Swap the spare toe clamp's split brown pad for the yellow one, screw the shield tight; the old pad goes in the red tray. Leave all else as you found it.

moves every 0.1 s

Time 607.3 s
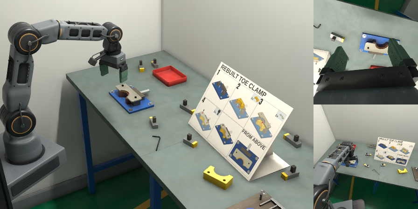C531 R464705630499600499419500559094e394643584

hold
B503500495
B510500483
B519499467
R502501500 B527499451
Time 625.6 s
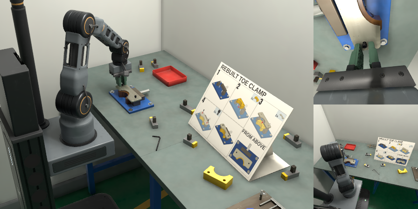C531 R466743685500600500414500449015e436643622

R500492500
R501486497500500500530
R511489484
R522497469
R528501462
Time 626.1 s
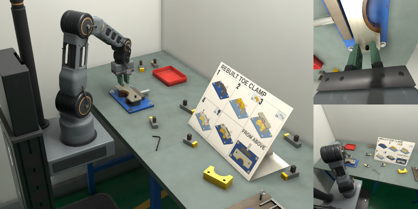C531 R471739678500600500414500449025e434642617

R526503464
R516511477
R506517491
R501513499
R500505500
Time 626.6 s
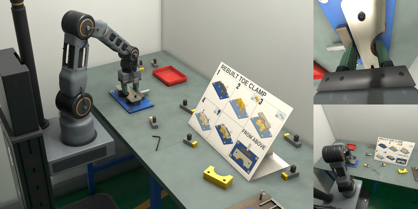C531 R478744668500600500414500449045e436642615

hold
R500500500500500500460
R500500500500500500460
R500500500500500500460
hold
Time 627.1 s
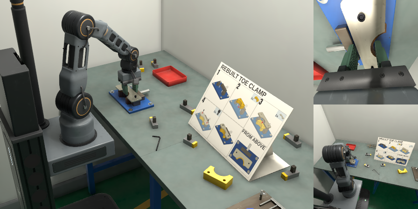C531 R478744668500600500414500449036e436642616

R500500500500500500460
hold
hold
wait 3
R500486501
R498474504
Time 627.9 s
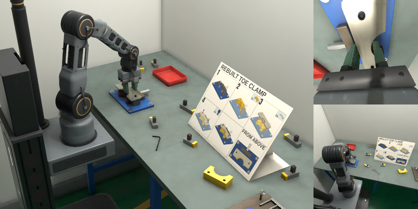C531 R478741668500600500414500449032e435642615

R490476518
R482486533
R477494544
R475497547
R474499548
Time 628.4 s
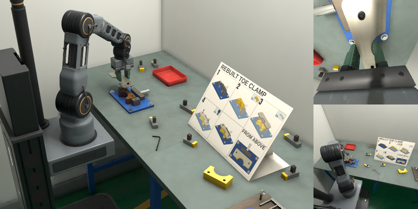C531 R467736688500600500414500449032e435643620

R475499548
R474499548
R475500548
R478504542
R482510534
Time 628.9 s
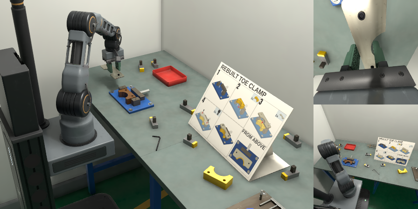C531 R455737710501600499414500449032e435648637

R489518521
R495525509
R500529502
R500528500
R500518500
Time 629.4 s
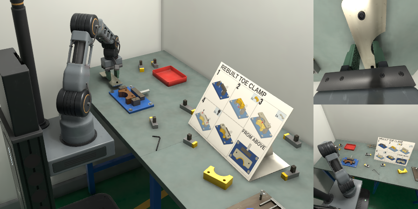C531 R452751715500600500414500449032e436654646

hold
hold
hold
R500505500
R500511500500500501513
R500509500
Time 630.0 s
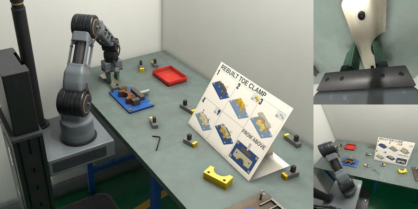C531 R452754715500600500414500449032e437655648

R501502500500500500500
hold
hold
hold
hold
hold
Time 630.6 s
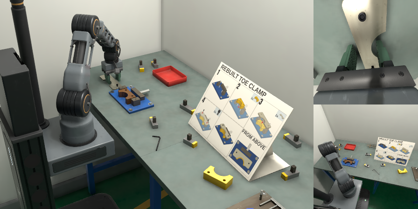C531 R453755715500600500414500449045e437655648

R500481500
R500463498500500500494
R503459492
R508470483
R515484470
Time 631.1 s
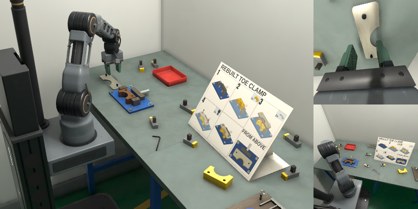C531 R455740710500600500414500449045e435650639

R520494459
R522499454
R523500453
R523501452
R523501452
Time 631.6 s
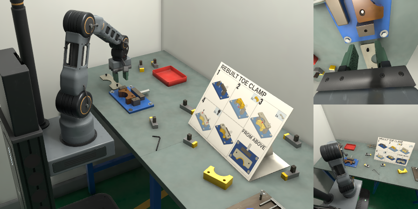C531 R466739686499600501414500449039e435643623

R523500453
R522501455
R518509463
R513517474
R507522486
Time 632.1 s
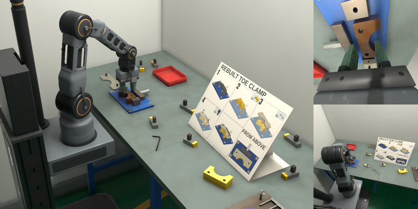C531 R476744667499600501414500449039e434641614

R503521495
R500513500
hold
R500500500
R500500500500500500460
hold
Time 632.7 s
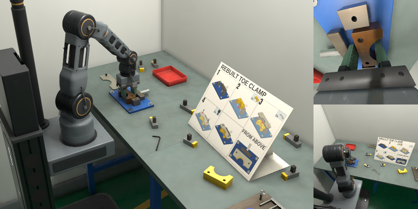C531 R476748667499600500414500449039e437642617

R500500500
hold
hold
hold
hold
hold
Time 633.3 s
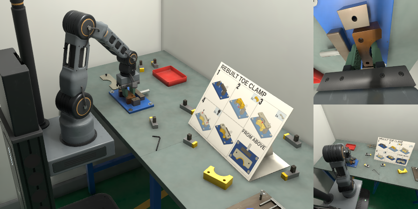C531 R476748667499600500414500449025e437642617

R500481500
R501463501
R506460506
R514471514
R525485526499500500500
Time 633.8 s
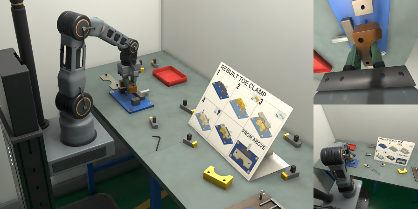C531 R479734670499600500414500449025e433641612

R532495533
R536500537
R537500538
R537499538
R537500538
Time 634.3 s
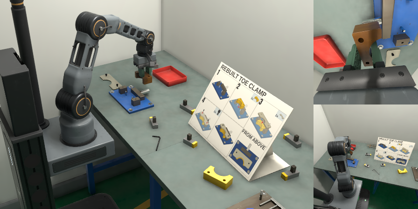C531 R497733689499600499414499449025e448648629

R536500537
R536500537
R536499538
R536500538
R535500536
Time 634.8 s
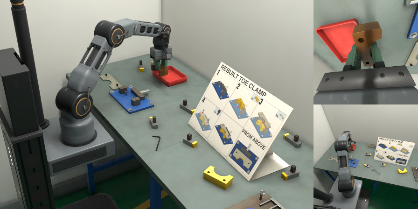C531 R514733707499600499414499449025e463664646

R534500534
R528506528
R520514521
R511512511
hold
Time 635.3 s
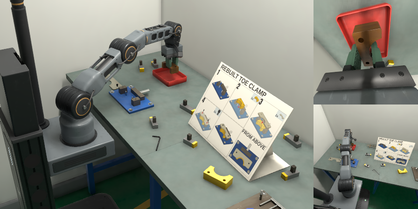C531 R528737722499600499414499449025e473687658

R500499500
hold
R500501501
R501513502
R501530505
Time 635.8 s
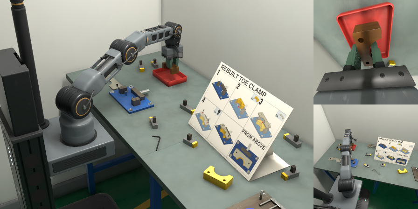C531 R529739722500600500414500449025e473688658

R501534505
R500527502500500500516
R500514500
R500505500
hold
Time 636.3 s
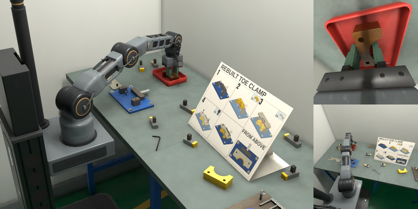C531 R529751723500600500414500449029e474692659

hold
hold
hold
hold
R500481499
R500463495500501500500
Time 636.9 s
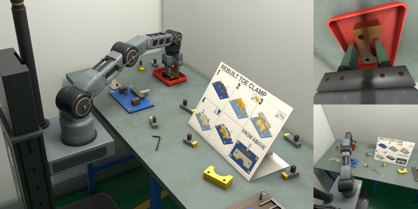C531 R529746723500600500414500449041e474691659

R499465482501507500500
R497482467500513500500
R496493456500517500500
R495497451500519500500
R495499449500520500500
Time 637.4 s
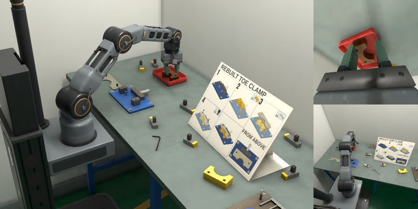C531 R527738703500600501403500474041e469669647

R495500449500519501500
R495500449499519501500
R496501449499520501500
R495500449499520500500
R495500449500519500500
